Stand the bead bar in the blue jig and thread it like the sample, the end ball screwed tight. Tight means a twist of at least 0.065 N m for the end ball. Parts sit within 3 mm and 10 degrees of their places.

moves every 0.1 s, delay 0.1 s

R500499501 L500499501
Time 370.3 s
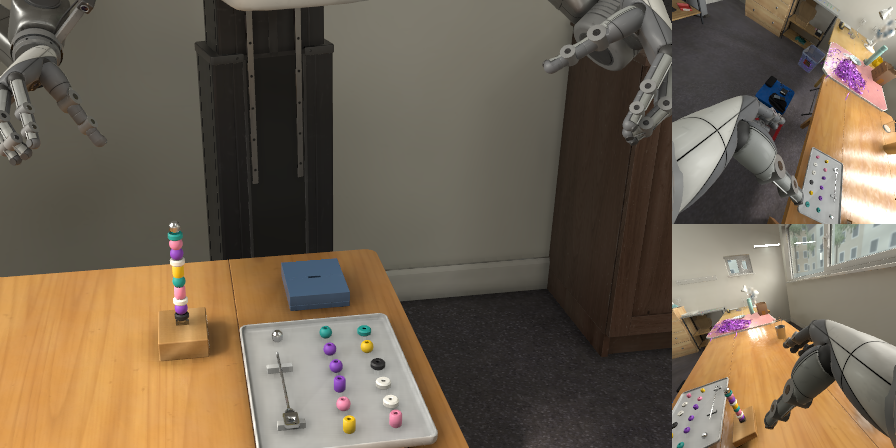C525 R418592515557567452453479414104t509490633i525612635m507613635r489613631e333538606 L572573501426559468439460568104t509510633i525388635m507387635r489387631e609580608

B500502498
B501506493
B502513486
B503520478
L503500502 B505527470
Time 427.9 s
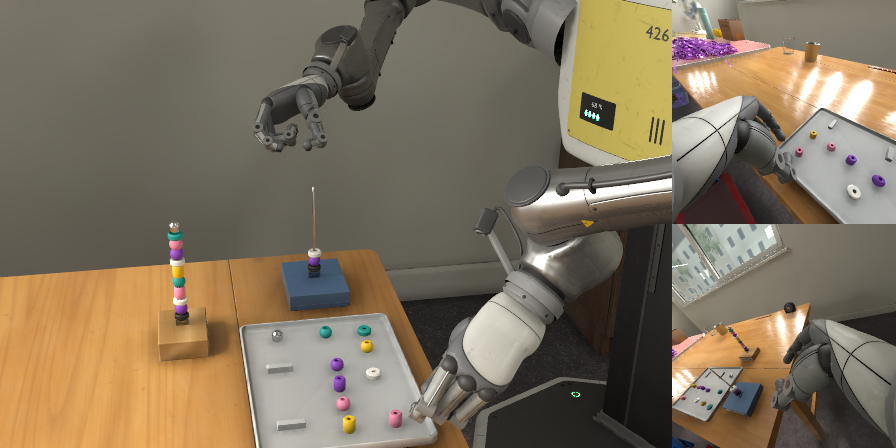C525 R484618576516553417402500481015t516529622i518573623m507547580r489544571e537574700 L523643451448583520536500593010t517468622i518430623m507453580r489456571e618558420

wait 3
L491506504
L482513506
L482517506499499500500
L489515504
L496508502
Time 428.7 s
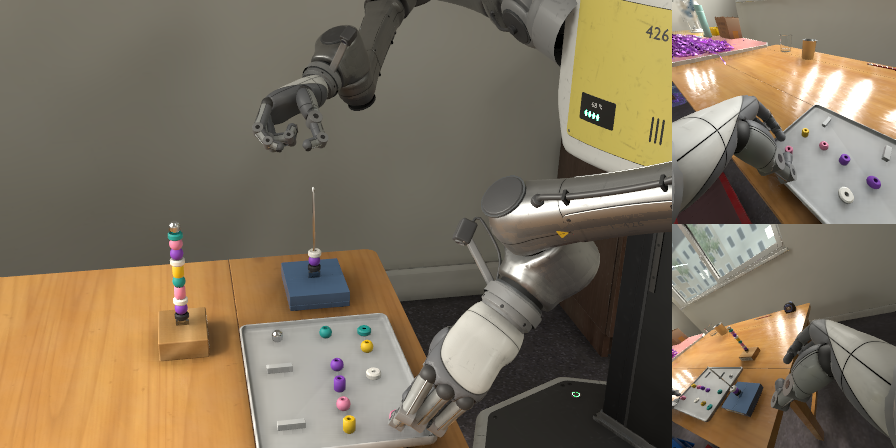C525 R484618576516553417402500481015t516529622i518573623m507547580r489544571e537574700 L517648452448583520536500593010t517468622i518430623m507453580r489456571e611562421

L500503501
hold
hold
Lt500499500i500501500
Lt501496500i501504500
hold
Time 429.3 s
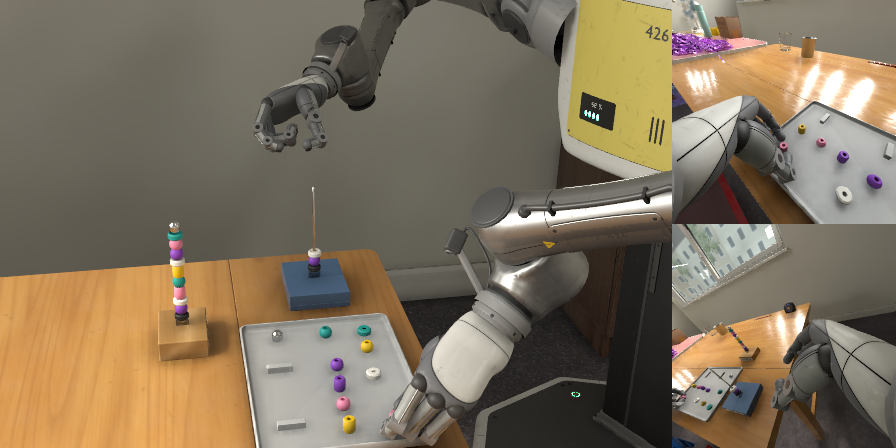C525 R484618576516553417402500481015t516529622i518573623m507547580r489544571e537574700 L516650453448583519535501594009t517467622i518431623m507453580r489456571e609565421

Lt500496500i500504500
Lt501496500i500504500
Lt501496500i500504500
Lt500499500i500502500
Lt500498499i500502499
L501499500t500495498i501505497m500500497r500500497
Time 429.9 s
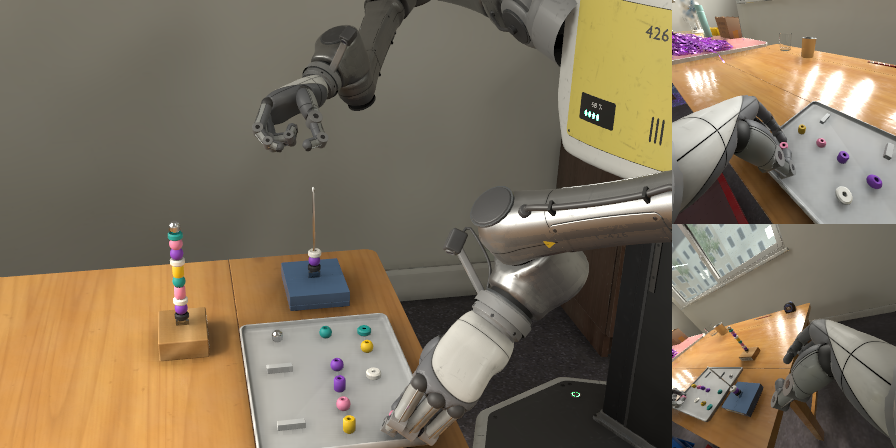C525 R484618576516553417402500481015t516529622i518573623m507547580r489544571e537574700 L516650453448583519535501594002t518462622i519436624m507453580r489456571e609564421

Lt500495498
L501497501t500494499i501506498m500500496r500500497
L499487506i501505498m500500497r500500497
L497474513m500500497r500500497
L495465523500501500500t500495498m500500497r500500497
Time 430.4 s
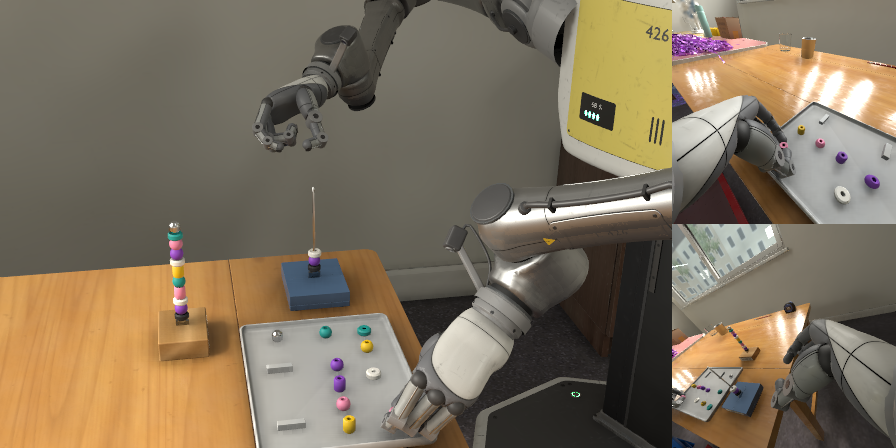C525 R484618576516553417402500481015t516529622i518573623m507547580r489544571e537574700 L516648454448583519535501594001t518462622i519436623m507453576r489456568e609563422

L493462532500503500500t500495498m500500497r500499497e486477507
L490467540501507500500e481479510
L488474545501509500500t500495498m500500497r500499497e476484513
L488478548500511500500
L488479548500511500500t500495498m500499497r500499498
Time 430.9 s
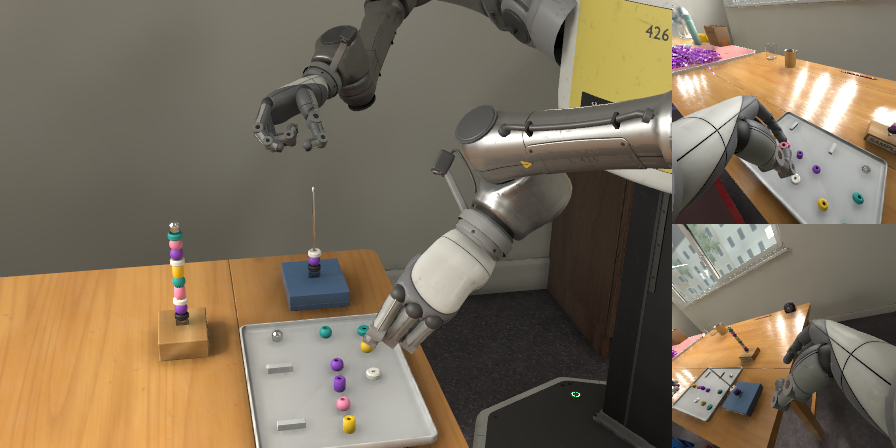C525 R484618576516553417402500481015t516529622i518573623m507547580r489544571e537574700 L511632471449583524542500591001t518462622i519436623m507453571r489455563e601554426

L488479548500511500500
L488480548501511500500
L488479548501511501500t500495499m500499499r500499499
L488480548501511501500e474488521
L488479548500511500500
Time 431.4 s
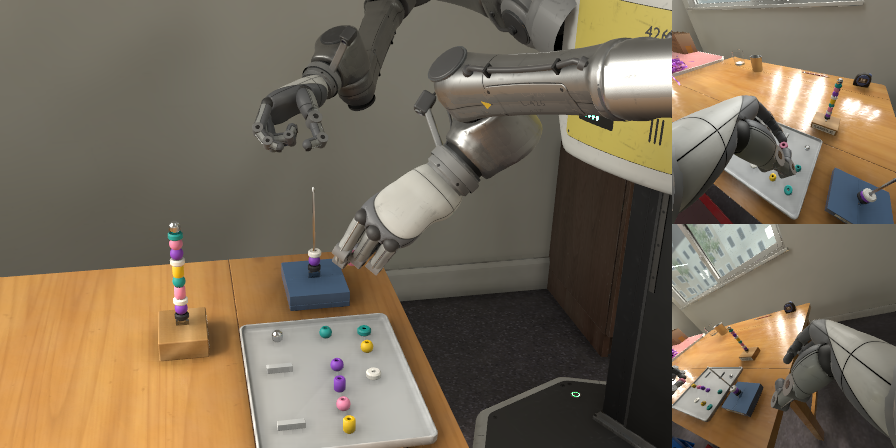C525 R484618576516553417402500481015t516529622i518573623m507547580r489544571e537574700 L504621496455583533559500581001t518462622i519436623m507452568r489454561e587549434

L488479548500511500500
L489481544501510500500
L491484537501508500500
L494488526501506501500
L496492516500504501500
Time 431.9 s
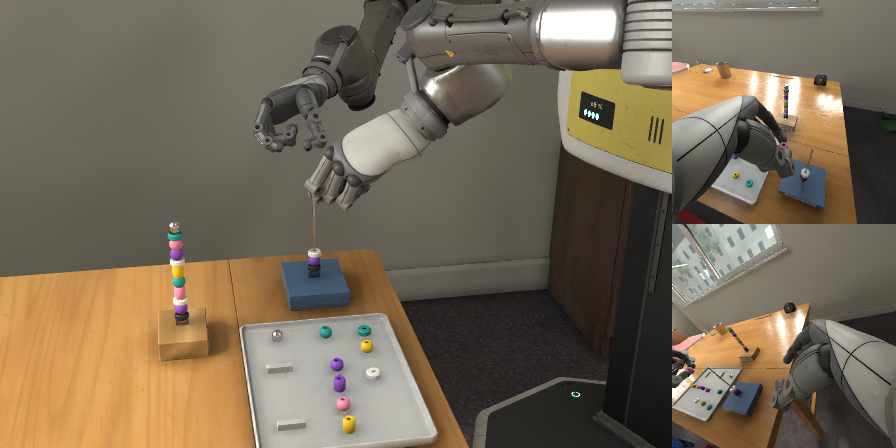C525 R484618576516553417402500481015t516529622i518573623m507547580r489544571e536574700 L498612520462583540572500569002t518462622i519436623m507451568r489454560e575543446

L499496507
L501498502
hold
hold
hold
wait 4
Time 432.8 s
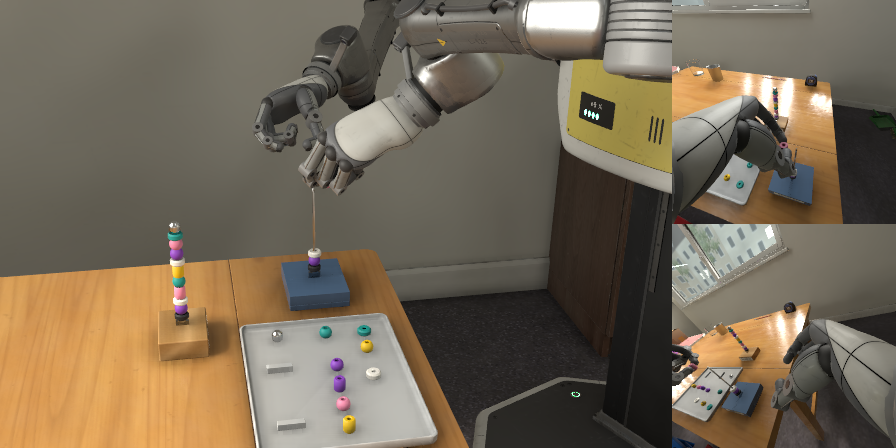C525 R484618576516553417402500481015t516529622i518573623m507547580r489544571e536574700 L497610524463583542575500567002t518462622i519436623m507451568r489454560e573542448

L498500503
L494500507
L492500509
L492500508
L495501506
L498502503
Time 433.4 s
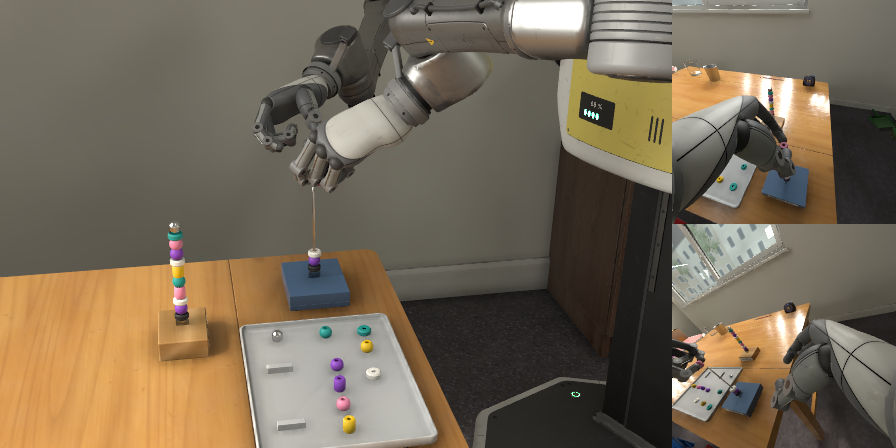C525 R484618576516553417402500481015t516529622i518573623m507547580r489544571e536574700 L493611528463583542575500567002t518462622i519436623m507451568r489454560e569543452

L501502500
L502503500
L501503500
L501506500
L501512500
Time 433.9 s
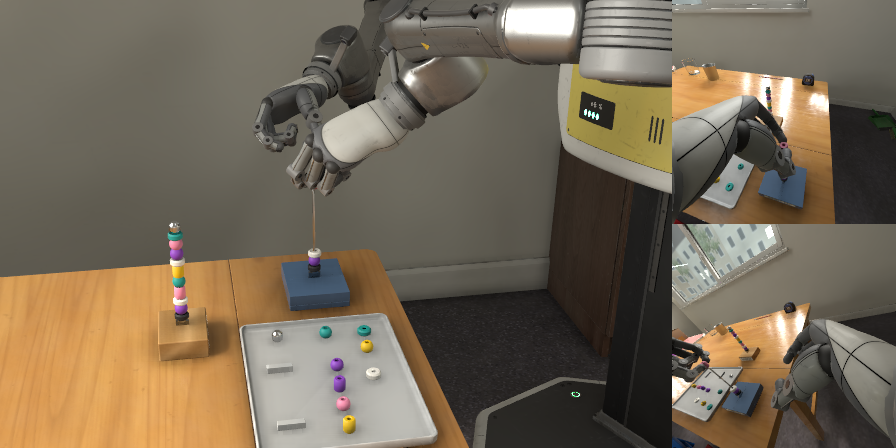C525 R484618576516553417402500481015t516529622i518573623m507547580r489544571e536574700 L493612528463583542575500567002t518462622i519436623m507451568r489454560e569544452

L502520500
L501525500
L501528499
L501528500
L502528500e494519503
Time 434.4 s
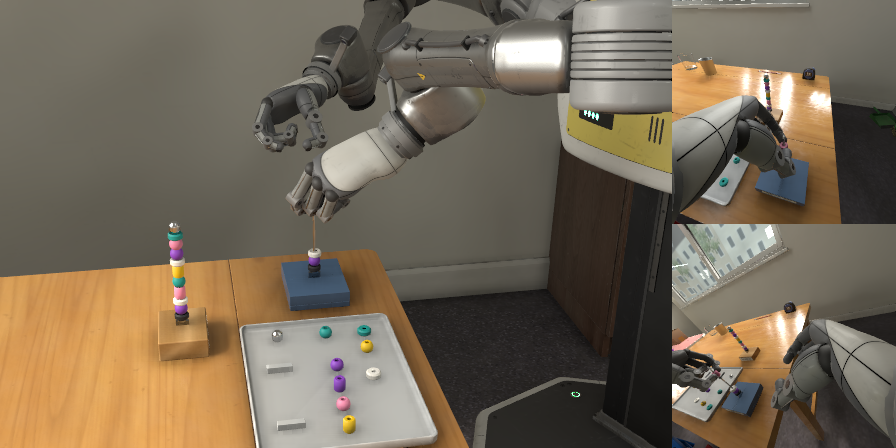C525 R484618576516553417402500481015t516529622i518573623m507547580r489544571e536574700 L492625528463583542575500567002t518462622i519436623m507451568r489454560e566554452

L501523500e495515503
L501517499e496512503
L501509500
hold
hold
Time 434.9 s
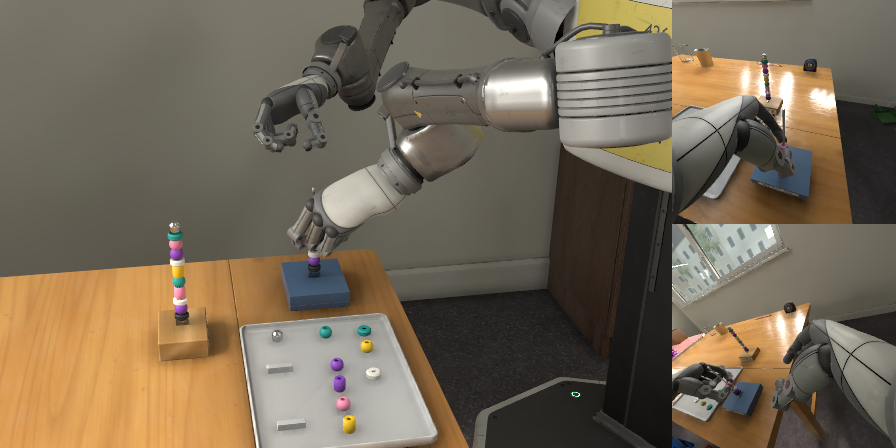C525 R484618576516553417402500481015t516529622i518573623m507547580r489544571e536574700 L492634528463583542575500566002t518462622i519436623m507451568r489454560e565559453

hold
hold
Li500503499
Lt500499500i500501500
Lt500501500i500499500
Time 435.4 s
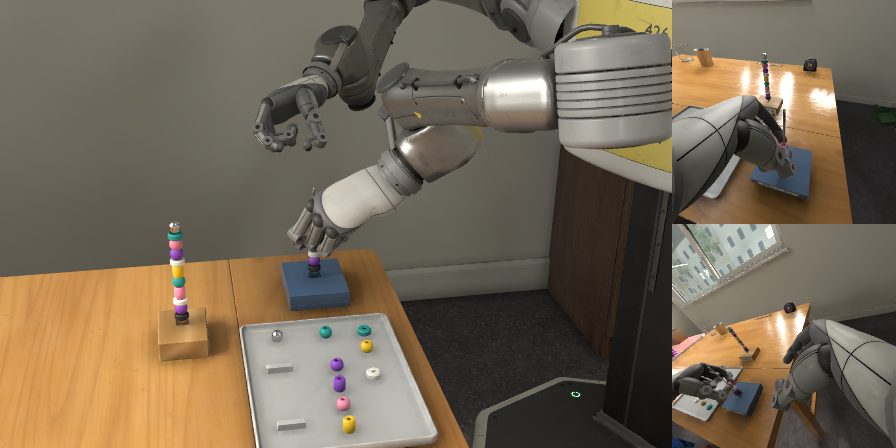C525 R484618576516553417402500481015t516529622i518573623m507547580r489544571e536574700 L492634528463583542575500567002t518462622i519436623m507451568r489454560e565559453

hold
Lt500501500
Lt500501500i500499500
Lt500503500i500497500
Lt499506500i499495500m500501504r500501503
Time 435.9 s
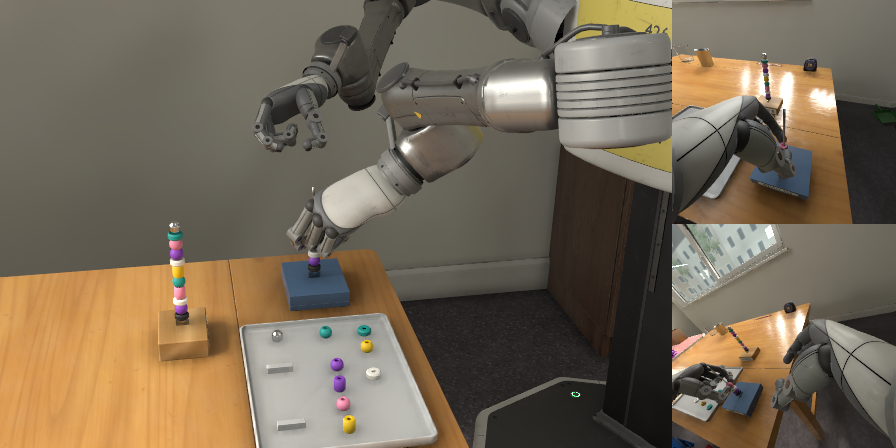C525 R484618576516553417402500481015t516529622i518573623m507547580r489544571e536574700 L492634528463583542575500567004t517463622i519435624m507451568r489454560e565559453

Lt499505500m500501506r500502506
Lm500500506r500503507
L503499498m499500507r500502507
L510499490m499500506r500501505
L517500479m500501505
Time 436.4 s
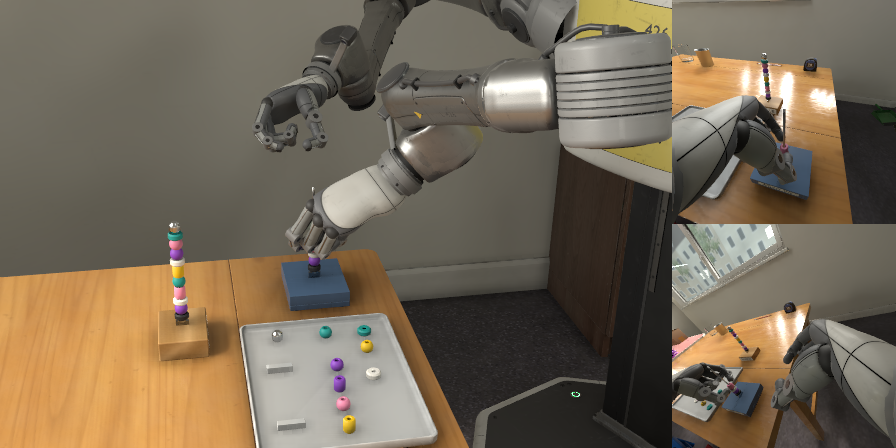C525 R484618576516553417402500481015t516529622i518573623m507547580r489544571e536574700 L493634528463583542575500567012t516469622i518430624m507452575r489457568e565559453

L519504468499500499500m500500502
L516508460498499498500m500500501r500500501
L511512456497498497500m500500501
L507514454496498496500
L504513457496499496500
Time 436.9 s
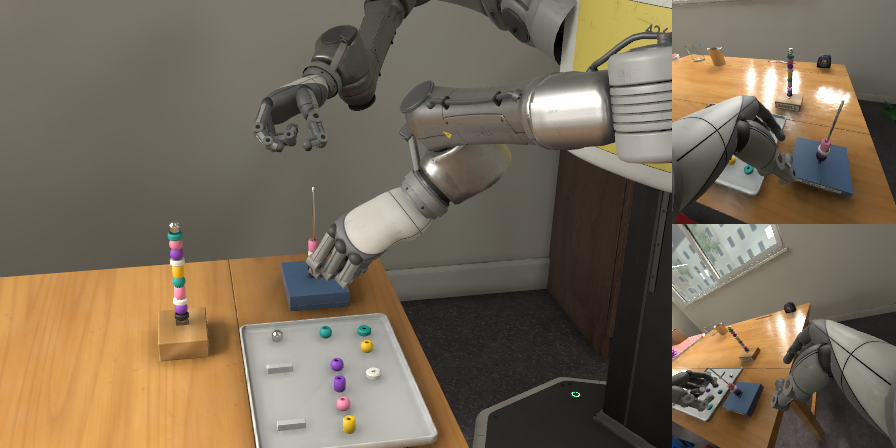C525 R484618576516553417402500481015t516529622i518573623m507547580r489544571e537574700 L500637512464585539574500568012t516469622i518429624m507453579r489457571e576558442

L504512461497499497500e516496488
L504509470498498498500
L503506479498499499500
L502502489
hold
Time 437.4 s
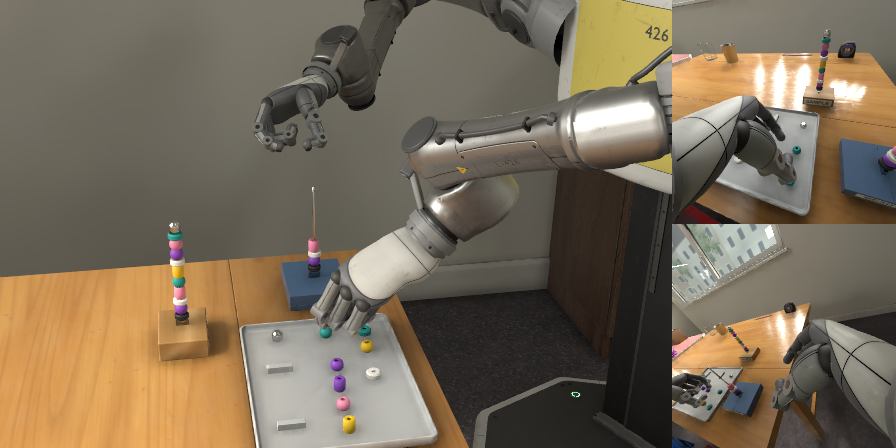C525 R484618576516553417402500481015t516529622i518573623m507547580r489544571e537574700 L502643494467588534572500569012t516469622i518429624m507453580r489457571e584557435

L501499500
hold
L500501501
L494506507500499499500
L487512513499499499500
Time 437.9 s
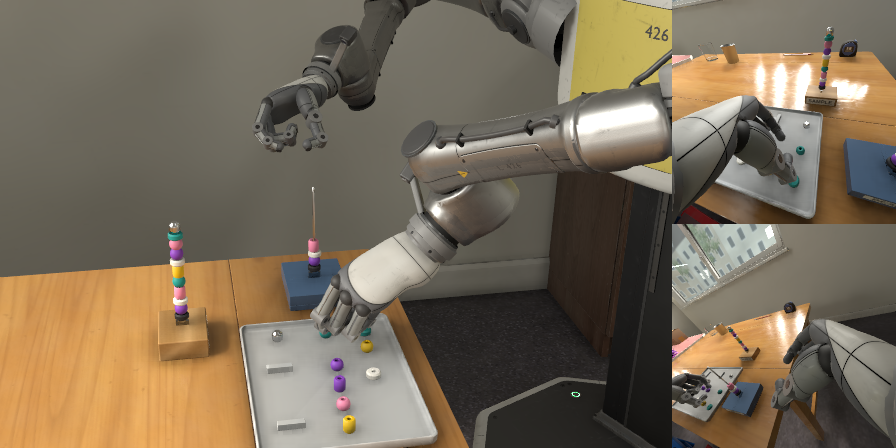C525 R484618576516553417402500481015t516529622i518573623m507547580r489544571e537574700 L502644493468588533572500569012t516469622i518429624m507453580r489457571e584557435

L487516514
L492515509
L498509504
hold
hold
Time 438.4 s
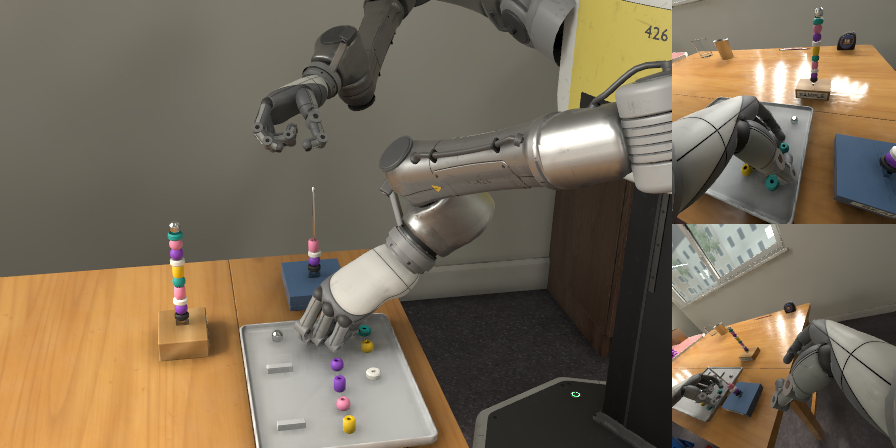C525 R484618576516553417402500481015t516529622i518573623m507547580r489544571e536574700 L497651498468589532572500570012t516469622i518429624m507453580r489457571e577563440

L501499500
Lt500498500i500502500
Lt501495500i501505500
hold
Lt501495500i501505500
Lt501495500i500505500
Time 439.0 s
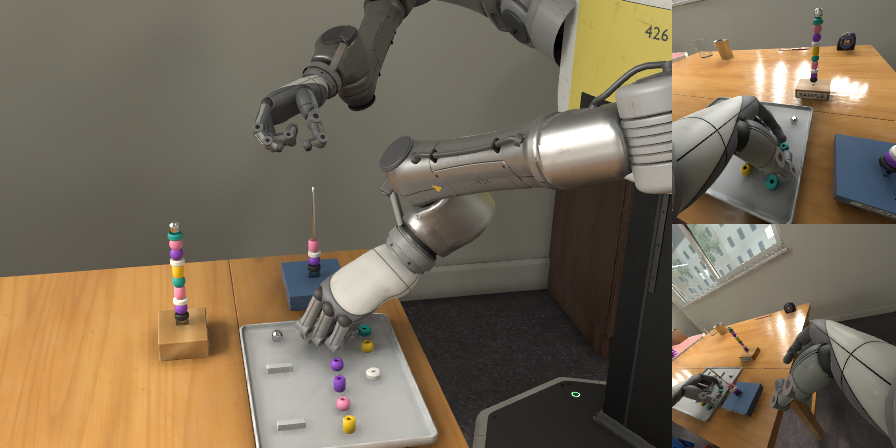C525 R484618576516553417402500481015t516529622i518573623m507547580r489544571e537574700 L497651498468589532572500570005t517465622i519434624m507453580r489457571e577563440

Lt501495500i500505500
Lt500498499i500502499
Lt500495498i501505497m500500497r500499497
L501498500t500494497i501506496r500500497
L501487502t500493498i501507497m500500496r500500497
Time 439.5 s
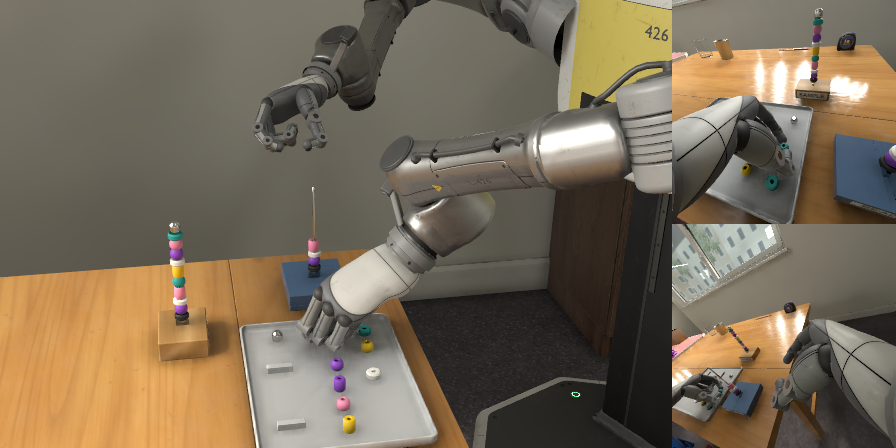C525 R484618576516553417402500481015t516529622i518573623m507547580r489544571e537574700 L497651498468589532572500570002t517463622i519436624m507453579r489456570e577563440

L501474505t500493498i501506498m500500497r500500497
L501462510t500494498m500500497r500500497
L501457515t500494498m500500497r500500497
L501457523500501500500t500494498m500500497r500499497e493470513
L501460529500502500500
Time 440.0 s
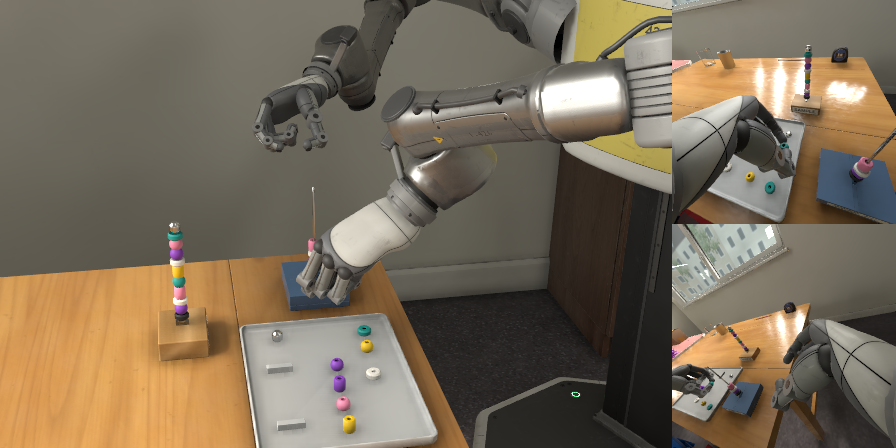C525 R484618576516553417402500481015t516529622i518573623m507547580r489544571e537574700 L497635503468589532572500570002t518462622i519436624m507453574r489456565e577554441

L501462533501502500500t500494498m500500497r500499497
L502463533501502500500
L502465531t500494498m500500497r500499497
L502469527500502500500
L501477521t500494498m500499498r500499499
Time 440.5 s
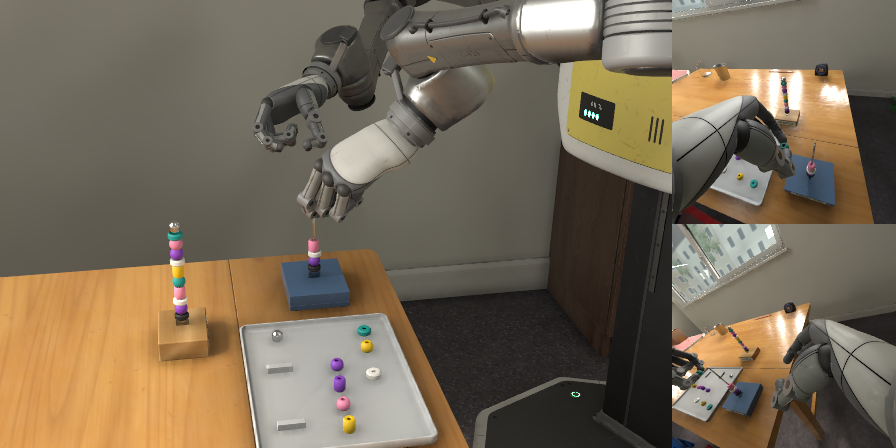C525 R484618576516553417402500481015t516529622i518573623m507547580r489544571e536574700 L497616519469589534574500568002t518462622i519436624m507453570r489455561e573541449

L501484513
L501491506
hold
hold
hold
L497500504
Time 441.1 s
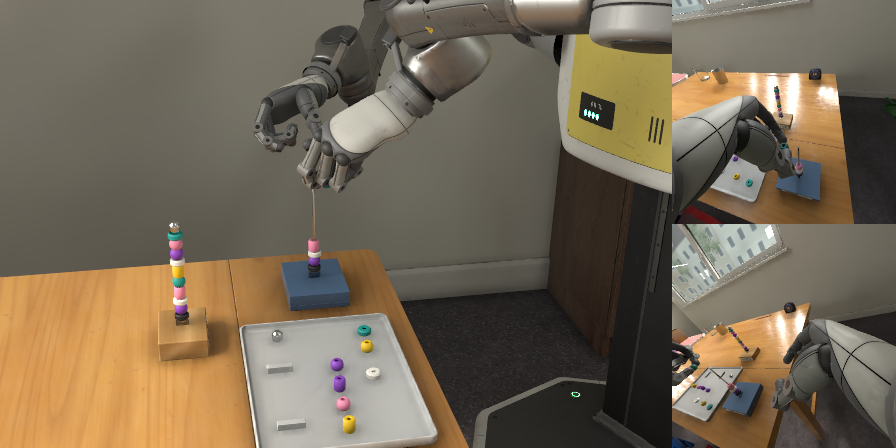C525 R484618576516553417402500481015t516529622i518573623m507547580r489544571e536574700 L497611524469589534574500567002t518462622i519436624m507452568r489454561e571536453

L494500509
L492500510t500494498m500499499r500499500
L493500509t500494498
L495501505t500494498
L498501502t500494498
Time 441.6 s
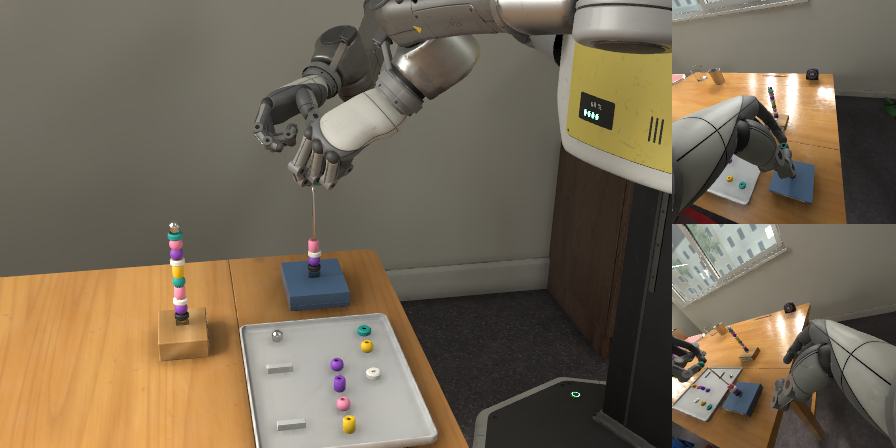C525 R484618576516553417402500481015t516529622i518573623m507547580r489544571e536574700 L493611528470589534574500567003t518462622i519436624m507451567r489453561e568537457

L500502501t500494498
L501503501t500494498
L502504500t500494498
L502506499t500494498
L502514499t499494498i501507497
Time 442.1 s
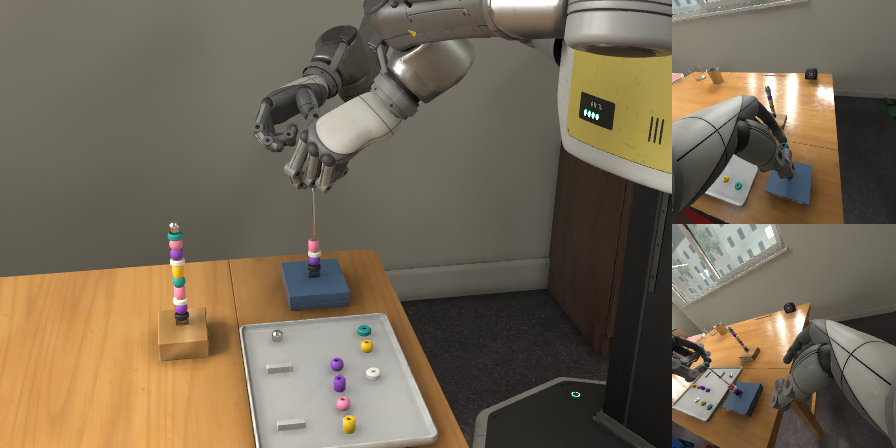C525 R484618576516553417402500481015t516529622i518573623m507547580r489544571e536574700 L492613529469589534574500567003t518462622i519436624m507451567r489453561e566539457

L501523500t499494498
L501529500t499494498e492517503
L501530500t499494498
L501526500t499494498
L501520500t499494498
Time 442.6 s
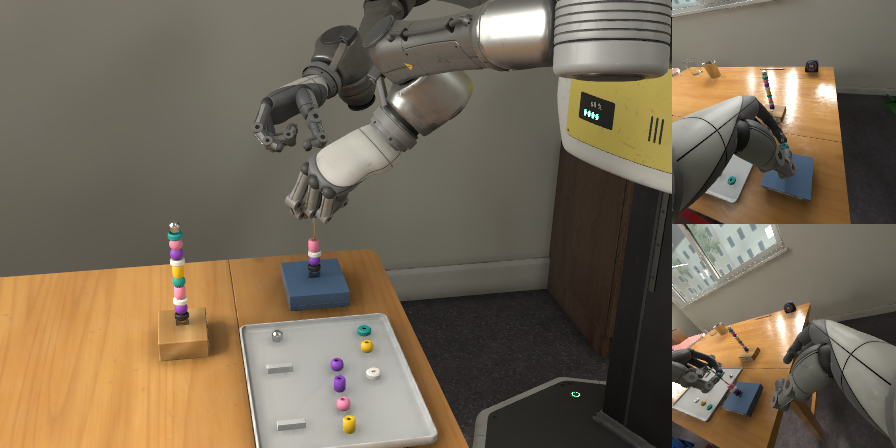C525 R484618576516553417402500481015t516529622i518573623m507547580r489544571e536574700 L492625528469589534574500567003t518462622i519436624m507451567r489453561e564546458

L501511500t499494498
Lt499494498
Lt499494498
Lt499494498
Lt499496499i501505498
Lt500499499i500502499
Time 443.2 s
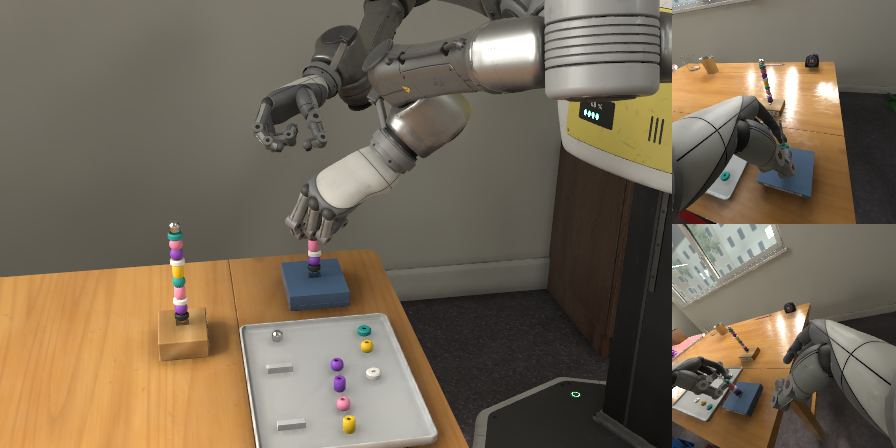C525 R484618576516553417402500481015t516529622i518573623m507547580r489544571e536574700 L492630529469589534574500567003t518462622i519436624m507451567r489453561e562550459

Lt500501500i500499500
hold
Li500499500
Lt500501500i500499500
Lt500503500i500497500
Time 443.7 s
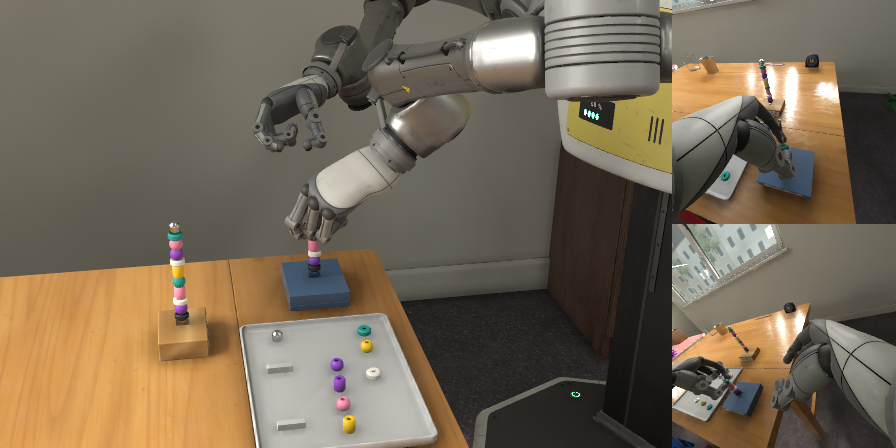C525 R484618576516553417402500481015t516529622i518573623m507547580r489544571e536574700 L492630529469589534574500567005t517464622i518434624m507451567r489453561e562550459

Lt499504500i499496500
Li500497500m500501503r500501502
Lm500502507r500502505
L503499498m500502509r500501506
L511499489m500501508r500501506
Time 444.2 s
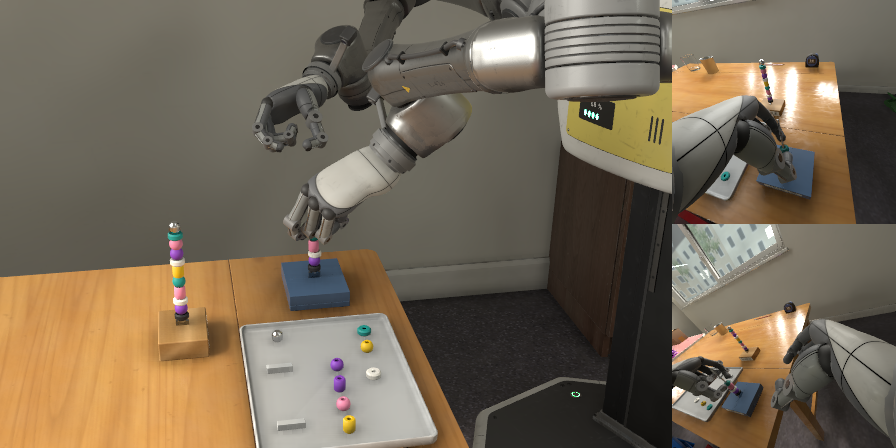C525 R484618576516553417402500481015t516529622i518573623m507547580r489544571e536574700 L492630529469589534574500567010t517468622i518430624m507452570r489454563e562550459

L519500477m500500506r500501505
L521503463501499501500r500502504
L518505453502497502500r500501503
L513507448503495503500
L510508448503494503500m500500501e533506468
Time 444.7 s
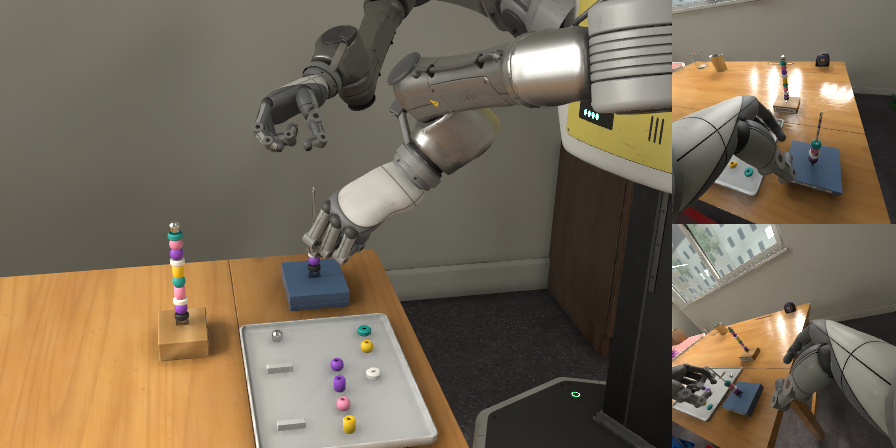C525 R484618576516553417402500481015t516529622i518573623m507547580r489544571e536574700 L500631515467588535573500568010t517468622i518430624m507453579r489457570e572550447

L509509447502494503500e532505473
L509508447502494503500
L509509446502494503500
L509508447502494503500
L509509446502494503500
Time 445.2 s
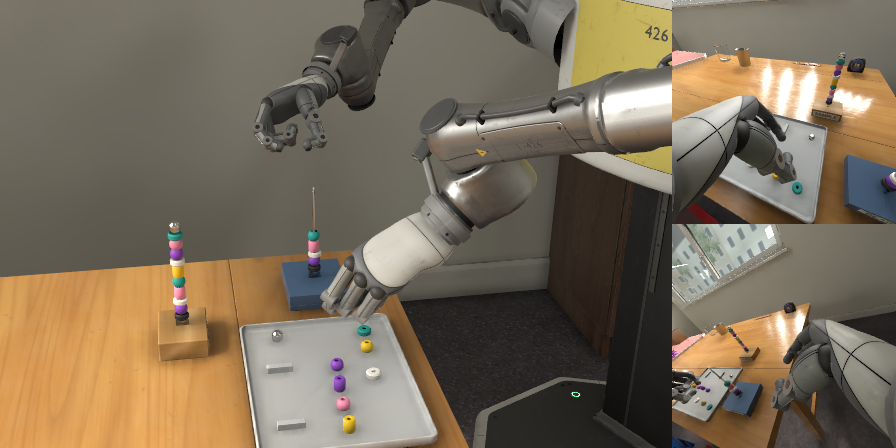C525 R484618576516553417402500481015t516529622i518573623m507547580r489544571e537574700 L504636488459584535566501575010t517468622i518430624m507453580r489456571e590553431

L509509447502494503500e534505482
L509509447503494503500e532505485
L508508448503494503500e529503488
L508508453502495502500e526505490
L507506460501496502500e522505492
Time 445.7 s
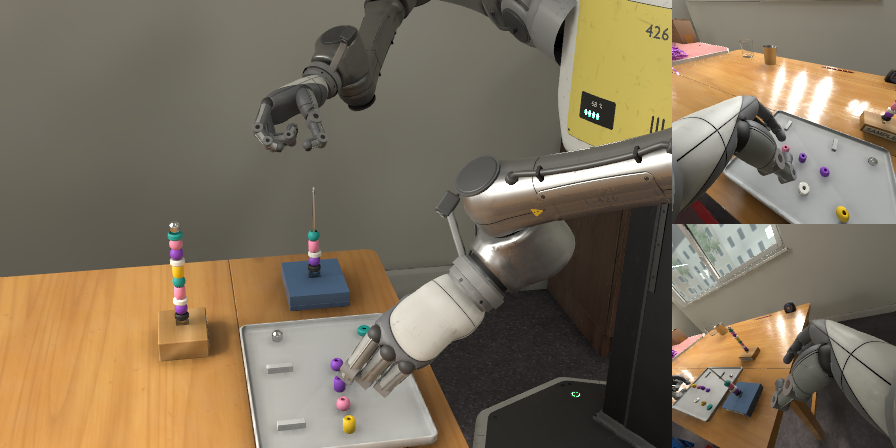C525 R484618576516553417402500481015t516529622i518573623m507547580r489544571e537574700 L508641460451580534557500582010t517468622i518430624m507453580r489456571e608556423

L505503472501497502500e514504495
L503502482
L502501492500498501500
hold
hold
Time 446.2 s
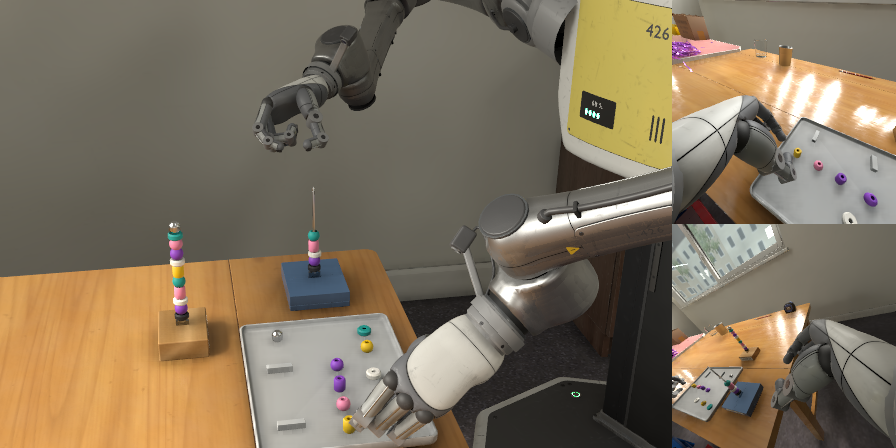C525 R484618576516553417402500481015t516529622i518573623m507547580r489544571e537574700 L510643447448579533554500584010t517468622i518430624m507453580r489456571e615557420

hold
hold
L501499500
L496503503
L488509508500500499500
L484515510
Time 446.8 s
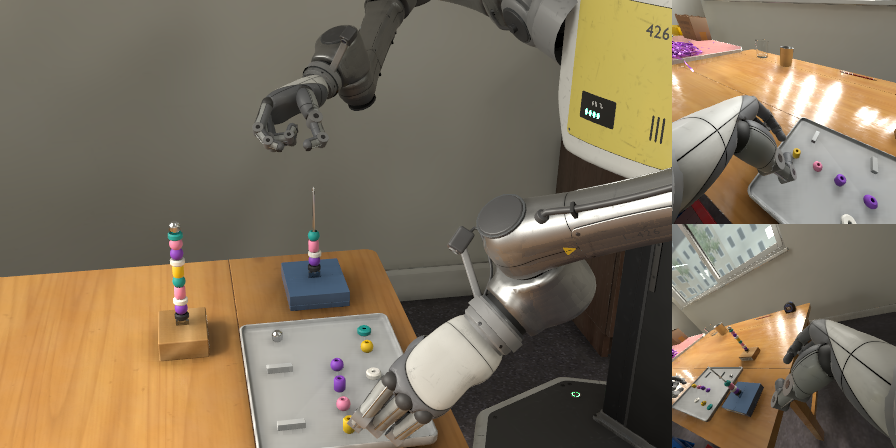C525 R484618576516553417402500481015t516529622i518573623m507547580r489544571e537574700 L508644448447579533553500585010t517468622i518430624m507453580r489456571e615558420

L487516507
L494512504
L499505502
hold
hold
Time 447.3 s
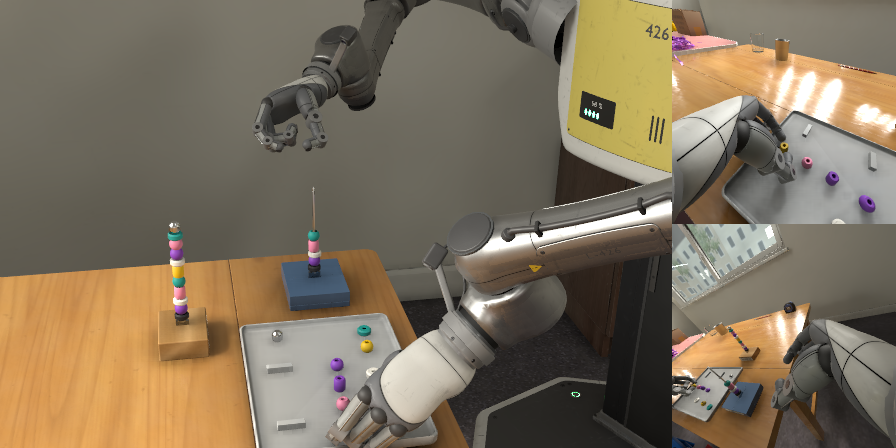C525 R484618576516553417402500481015t516529622i518573623m507547580r489544571e537574700 L504650450448579532553500585010t517468622i518430624m507453580r489456571e608564422

hold
Lt501496500i500504500
Lt501495500i500506500
Lt501495500
Lt501495500i501506500
Lt501495500i501506500
Lt500498499i500503498
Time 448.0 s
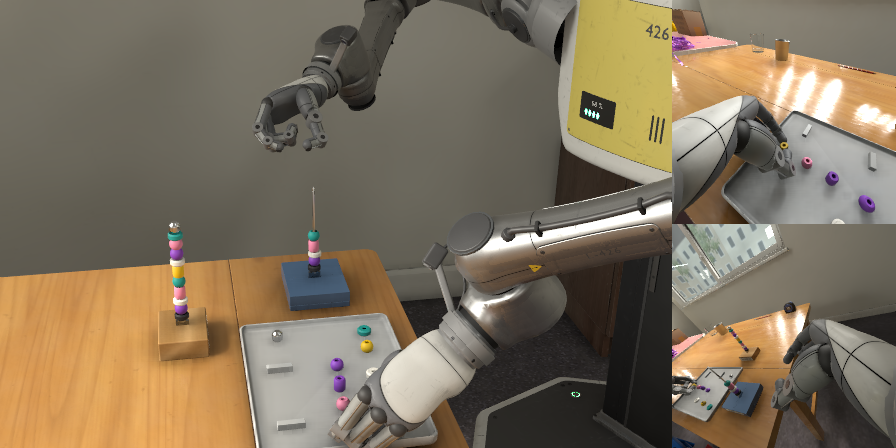C525 R484618576516553417402500481015t516529622i518573623m507547580r489544571e537574700 L504650450448579532553500585002t517463623i519436625m507453580r489456571e608564422

Lt501495497i501505496m500500497r500500497
Lt501494497i501506496
L500492504t501493498m500500496r500500497
L500480510m500500497r500500497
L499468519500501500500m500500497r500500497e495478504
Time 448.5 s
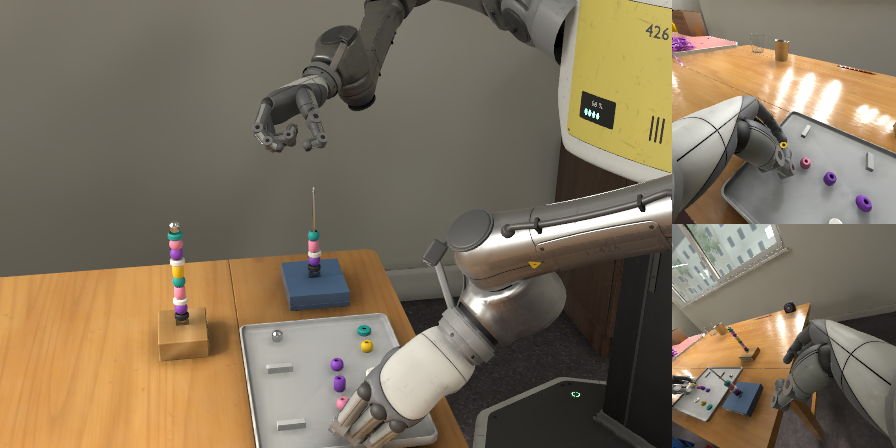C525 R484618576516553417402500481015t516529622i518573623m507547580r489544571e537574700 L503648451448579532553500585001t518462622i519437623m507453577r489456568e607563422

L499462528m500500497r500500497e492474506
L498464537500503500500t500494498m500500497r500499497e488477508
L497471544500505500500
L496476549500506500500t500494498m500500497r500499497
L496478550500506500500
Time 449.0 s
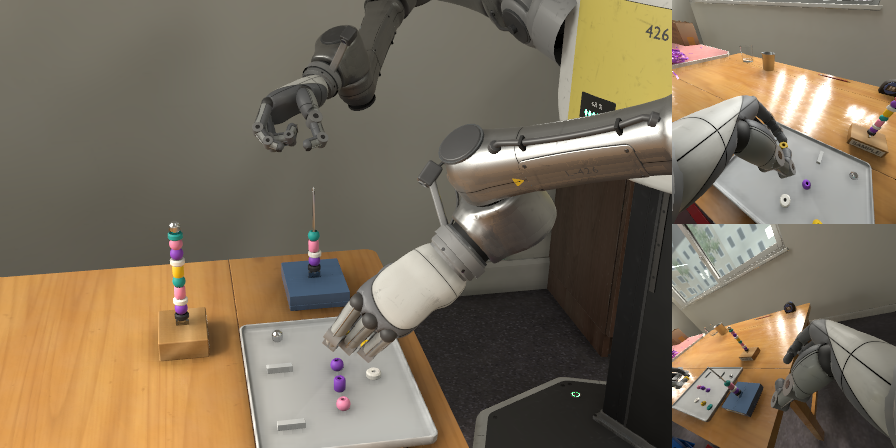C525 R484618576516553417402500481015t516529622i518573623m507547580r489544571e537574700 L502632469450579535557500582001t518462622i519437624m507453572r489455564e603553425

L496479551501507500500m500500497r500499497
L497480551501507500500e474488517
L497480550500506500500m500499498r500499499e473487519
L497479550500506501500e473489520
L496480550501507501500e474490521
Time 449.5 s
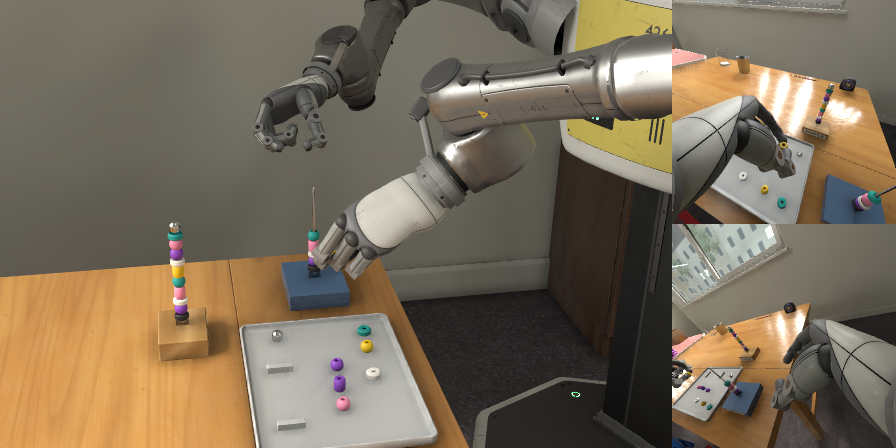C525 R484618576516553417402500481015t516529622i518573623m507547580r489544571e537574700 L499620498454579541566500575001t518462622i519437624m507452568r489454560e588546435

L496479550501507500500
L497481547500506500500
L497482542500505500500
L498486533500504500500
L499490522501503500500
